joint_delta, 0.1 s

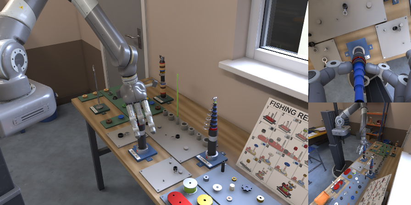R joints -27 51 -52 130 75 38 30, 462 -160 167, 11 -11 -99, -63 -78 1, 24, tips 0 -27 158, 30 107 170, 0 21 160, -30 108 170. Torso joints 894. Base. Camera -266 -850 763, 68 57 -46, 63 -78 -4

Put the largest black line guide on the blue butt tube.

R503503506500511497493497t500501500i500499501m500499500r500498501 B500500500
